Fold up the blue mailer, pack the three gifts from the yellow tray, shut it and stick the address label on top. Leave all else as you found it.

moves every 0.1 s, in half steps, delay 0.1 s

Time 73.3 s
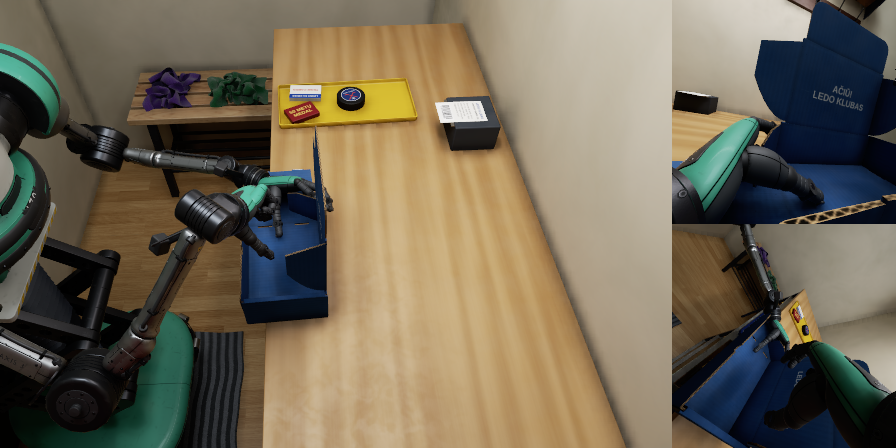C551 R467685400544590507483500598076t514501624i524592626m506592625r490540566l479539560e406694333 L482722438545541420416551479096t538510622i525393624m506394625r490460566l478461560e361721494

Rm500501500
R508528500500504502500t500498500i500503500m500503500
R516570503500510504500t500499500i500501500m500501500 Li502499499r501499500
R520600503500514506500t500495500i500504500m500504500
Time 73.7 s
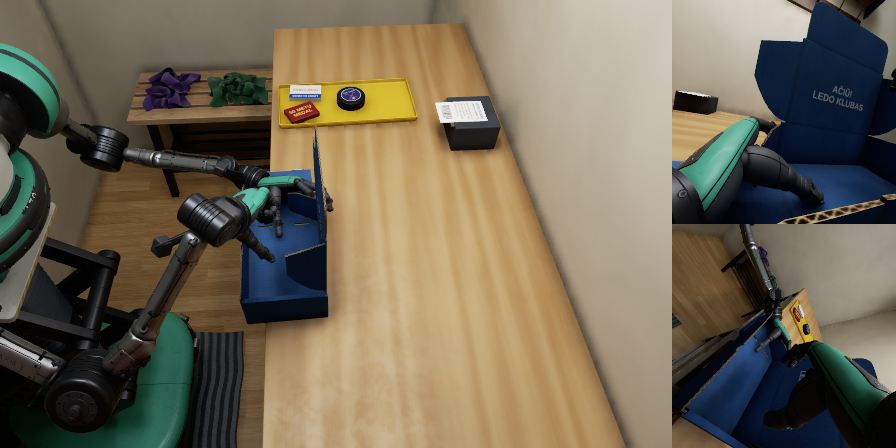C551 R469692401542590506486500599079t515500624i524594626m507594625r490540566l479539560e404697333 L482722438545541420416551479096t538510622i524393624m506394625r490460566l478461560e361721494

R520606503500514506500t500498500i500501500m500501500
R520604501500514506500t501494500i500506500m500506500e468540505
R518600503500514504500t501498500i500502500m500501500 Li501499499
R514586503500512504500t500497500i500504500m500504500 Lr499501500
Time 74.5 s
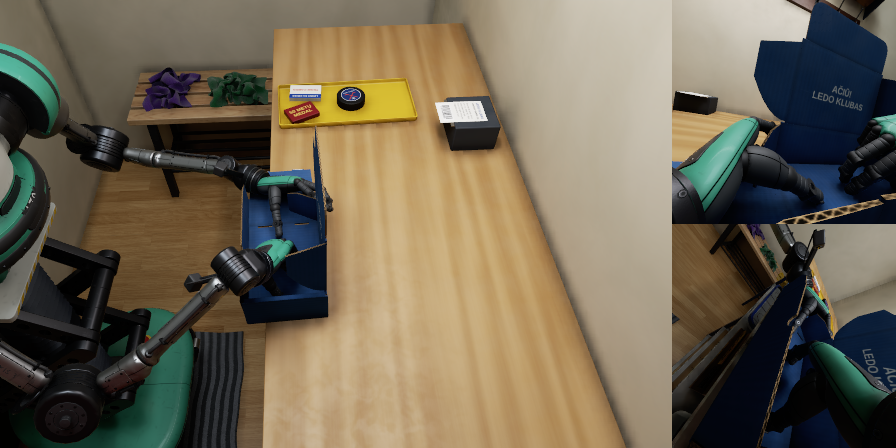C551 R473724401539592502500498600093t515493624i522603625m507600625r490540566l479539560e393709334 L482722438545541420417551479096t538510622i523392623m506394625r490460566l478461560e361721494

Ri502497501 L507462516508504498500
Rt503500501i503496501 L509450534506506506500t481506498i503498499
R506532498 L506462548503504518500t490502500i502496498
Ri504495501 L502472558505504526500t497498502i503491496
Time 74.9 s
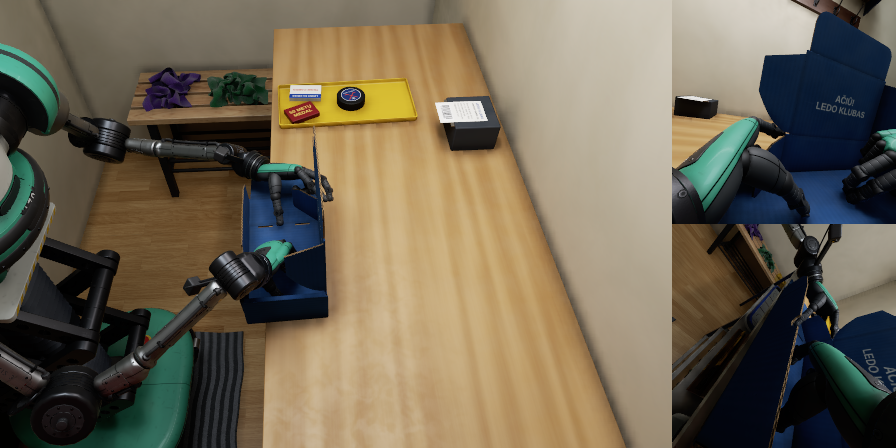C551 R473724401539592503500497600094t513493624i520603625m507600625r490540566l479539560e393709333 L482714444540546420413545483096t515515621i524397625m506394625r490460566l478461560e362718501

Ri504496501m500499500 L496490560505504532500
Rt503507502i504494502m500496500r500500499l500500499 L494500560505504534500t498497501i499497499
R504532498492500504500t503514503i503491502m500493500r500500497l501500497 L488504556507502534500t501498501i499501500
Rt503515503 L480502551511502534500t500498501m500501500
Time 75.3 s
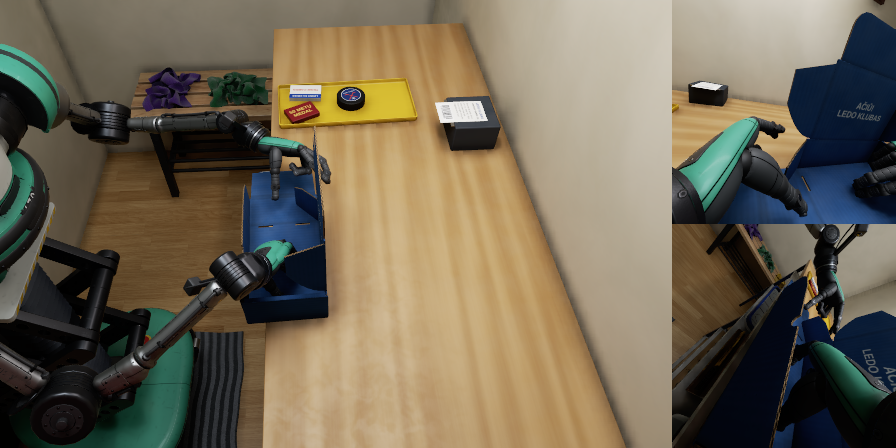C551 R473724401539592503500497600091t512493624i520603625m506597625r490540565l479539559e393709333 L478713456526557422404524486096t513512622i525393624m506394625r490460566l478461560e363711510

Rt503512502m500497500r500500497 L472500547513500535500t502499501i499501500
Rt503509502i503492502m500501500r500500497l501500497 L466500545515500533500t501499501i499501501m500502500
Rt503507501i503493502m500503500 L462502543515500533500
Rt503505501i504494502m500504500r500500497 L473502531511500524500
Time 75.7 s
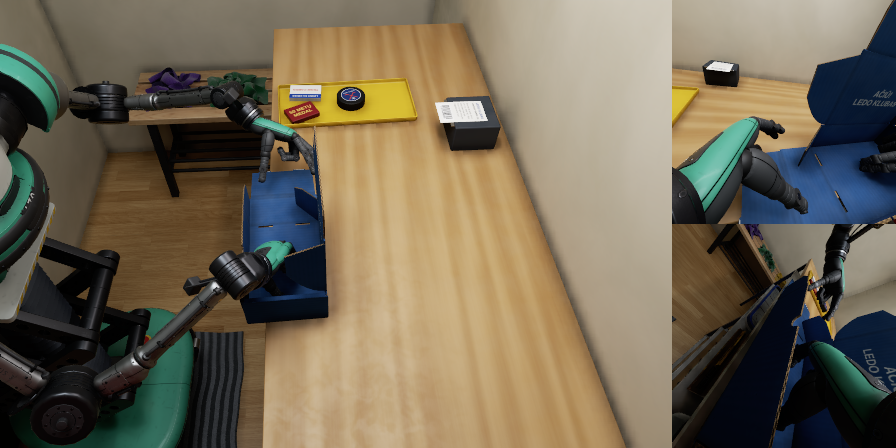C551 R473724401539592502500497600090t512494624i520603624m506595625r490540561l479539555e393709334 L470713466511569428401501487096t515510624i524395625m506395625r490460566l478461560e362703519

Rt503504501i504495502r500501498l500501499 L491502516
Rt503503501m500502500r500501500 L502504504
Rm500502500r500501501l500501501 L506504500
Rt503502501i504496501r500500502l500500502
Rr500500502
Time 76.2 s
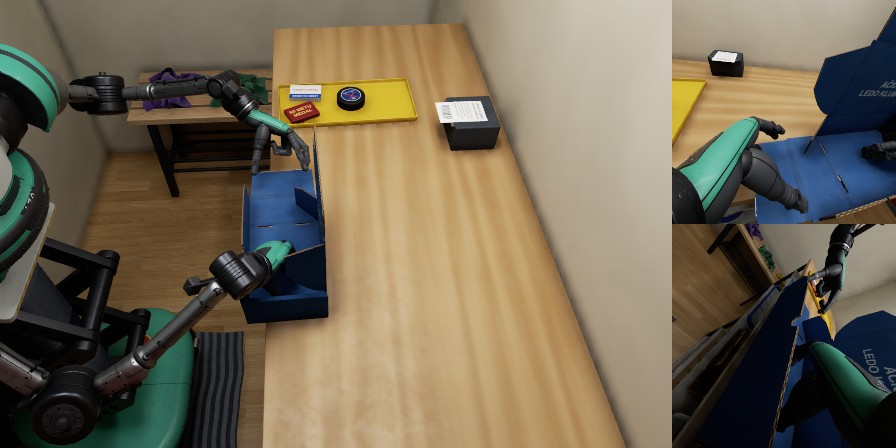C551 R473724401539592503500497600092t512493624i520603625m506598625r490541560l479540555e393709334 L467713468507571430401497487096t515510624i523396625m506396625r490460566l478461560e361702520

Rr500500502l500499502 L506504500
Rt503506501i504495501m500499500r500500501l500500501 L510506500
Rt503509502i504493502m500497500r500501498l500501498 L512508500
Rt503510502m500496500r500500497l501501498
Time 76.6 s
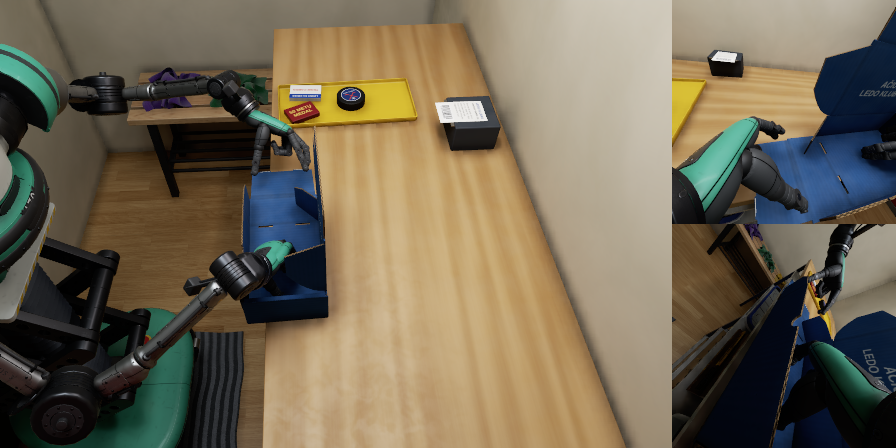C551 R473724401539592503500497600092t512493624i520603624m506599625r490541563l478540557e393709334 L468713468507571430401497487096t515510624i523396625m506396625r490460566l478461560e362702520

Rt503508502m500498500l501501498
Rt503505501i504494501m500501500r500501497l500501498
Rt503504501i504495501m500502500r500501499l500500499
Rt503503501m500503500 L496508500t500497501i500502501
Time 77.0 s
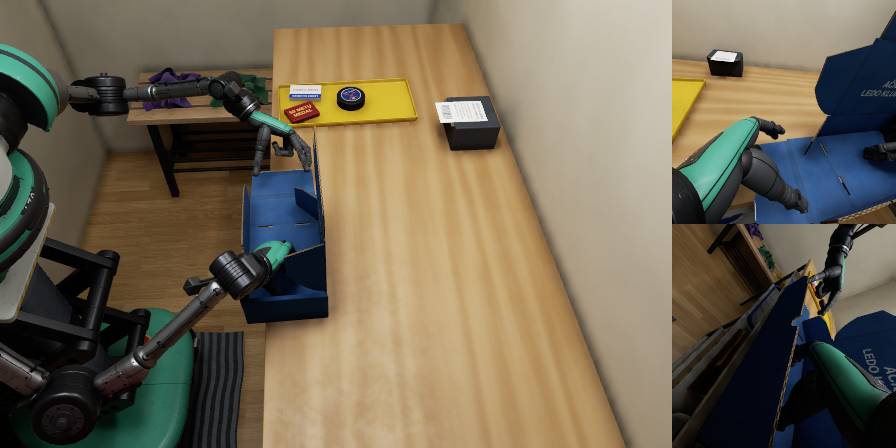C551 R473724401539592502500497600091t512494624i520603624m506597625r490542559l479541554e393709334 L468713468507571430401497487096t515510624i523396625m506396625r490460566l478461560e362702520

Rt503502501i504496502r500499502l501499502 L466522495500496494500t500492502i500504501m500503500l501500499
Rr500499503 L444532488500492490500t500497501l501500500
Rr500499503l500499503 L447528480502486490500t500492502m500504501l501500499
Rt503504501i504495501m500499500 L465520475502480494500t500481502i500505501m500509501r500499498l500499498
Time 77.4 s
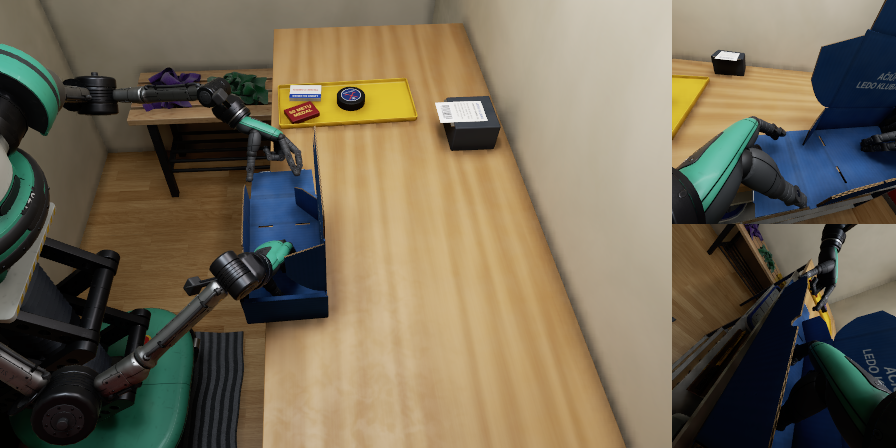C551 R473724401539592503500497600092t512494625i520603625m506599625r490541561l479540555e393709334 L460718466514571431402502483090t515506625i523403627m506398625r490460566l479461559e349703522

Rt503509501i504493501m500497500l500500501 L485512467500476500500t501468501i500510501m500514500r500500497l501500497
Rt503514502i503490502m500494500r499501498l500501498 L497506464500472502500t501471500i500509501m500513500l501500497
Rt503512502i503491502m500496500r500500497l501501498 L501504462502470504500t500518497i501489497m500494499r500500502l500500502
Rt503508502i503493502m500499500l501501498 L513504464502474506500t501528498r500500502l500500502
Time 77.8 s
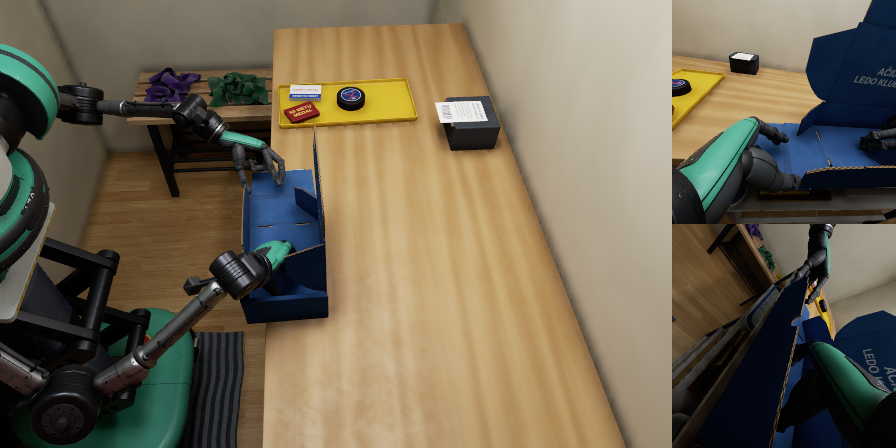C551 R473724401539592502500497600089t511495624i520603624m506595625r490541561l478540556e393709334 L456719460528571436407504464044t513473626i523417629m506412626r490460563l479461557e346711515

Rt504504501i504495502m500503500r500501497l500501498 L549502468498490510500t504534499
Rt505500500m500504500 L577502469496506512500t507521498m500495499r500500501l500500501
Rt505499500i505499501r500501500 L568502463496518510500i500494498m500497500
Rm500502500r500499502l501499501 L542502454496526506500t512510499
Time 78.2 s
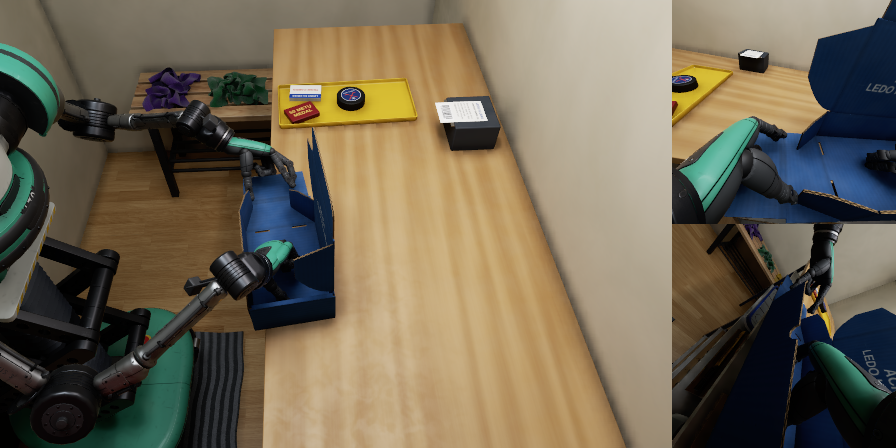C551 R473724402540592503500497600087t510497624i519601625m506597625r490542558l478541553e393709333 L466718456526572436408498460083t505499625i524404627m506400625r490460566l479461559e360713510

Rt505499501r500499503l501499502 L522502445496530502500t514513498
Ri504497501m500501500r500499503l501499503 L515502435498528500500t515516498
Rt505500501m500501500r500500503 L511504422498522500500t515517497
Rt506501500l500499502 L511504414498516500500t509511497
